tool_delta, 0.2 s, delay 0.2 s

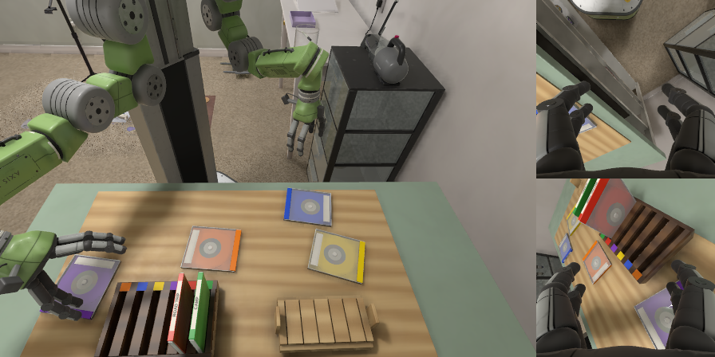R -310 534 214, 69 72 3, -53 54 -66, 126, tips 18 -72 146, 18 72 146, -18 72 147, -18 -72 147. L 144 577 683, 9 99 -6, 62 -1 79, 100, tips 18 59 147, 18 -58 147, -18 -59 147, -18 59 147. Base. Camera 662, 3 75 67, 100 -4 0

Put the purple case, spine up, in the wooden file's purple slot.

R465538485466482541500i500500500m500500500r500500500 L500500500500500500501t500500500i500500500m500500500r500500500 B500500500
